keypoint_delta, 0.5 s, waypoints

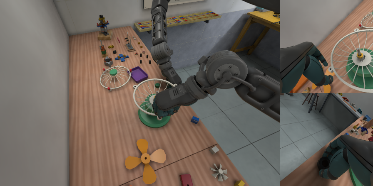R 172 544 486, 0 100 1, 63 0 -77, 33, tips 14 22 124, 24 70 126, 7 70 126, -10 43 56. L 81 383 236, 0 100 0, 100 0 6, 17, tips 15 -24 124, 15 -70 125, 6 -44 74, -10 -40 66. Base. Camera 560, -1 76 64, 100 1 0

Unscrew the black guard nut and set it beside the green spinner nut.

R500501500509500488490500512t500506499i499497499m500497499r500500500 L490511499495500500504500502t500497499i500503499m500500500r500500500 B500500500
